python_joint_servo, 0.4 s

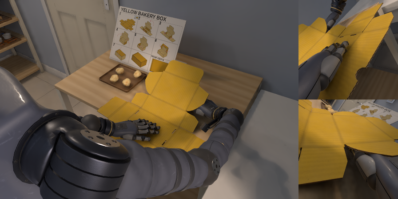R joints 44 18 -30 38 97 -57 -88, 665 -158 757, 18 35 -92, 43 82 39, 29, tips 55 104 74, 27 143 97, 4 153 102, -18 145 97, -39 122 87. L joints 4 23 -48 108 5 -40 18, 418 -12 737, 22 -21 -95, -74 60 -30, 31, tips 55 -104 74, 27 -144 96, 5 -155 99, -18 -146 95, -40 -123 84. Torso joints 702. Base. Camera -24 -417 1500, 60 45 -66, 56 -82 -5
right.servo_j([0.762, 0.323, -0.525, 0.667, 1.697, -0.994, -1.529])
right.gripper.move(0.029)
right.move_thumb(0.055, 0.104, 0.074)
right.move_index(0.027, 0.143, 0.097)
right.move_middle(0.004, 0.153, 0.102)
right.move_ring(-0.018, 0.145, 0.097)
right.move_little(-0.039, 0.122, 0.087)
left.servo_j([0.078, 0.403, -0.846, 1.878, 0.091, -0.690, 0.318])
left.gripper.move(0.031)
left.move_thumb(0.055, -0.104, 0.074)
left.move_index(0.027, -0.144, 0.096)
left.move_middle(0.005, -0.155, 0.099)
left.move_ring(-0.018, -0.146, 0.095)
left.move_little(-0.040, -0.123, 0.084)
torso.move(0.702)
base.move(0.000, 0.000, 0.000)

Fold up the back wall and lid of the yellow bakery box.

right.servo_j([0.870, 0.450, -0.698, 0.925, 1.622, -1.179, -1.273])
right.move_thumb(0.056, 0.103, 0.074)
right.move_little(-0.040, 0.123, 0.085)
left.servo_j([0.090, 0.401, -0.852, 1.864, 0.116, -0.740, 0.319])
left.gripper.move(0.016)
left.move_index(0.026, -0.138, 0.103)
left.move_middle(0.002, -0.144, 0.111)
left.move_ring(-0.018, -0.139, 0.103)
left.move_little(-0.040, -0.124, 0.085)
torso.move(0.701)
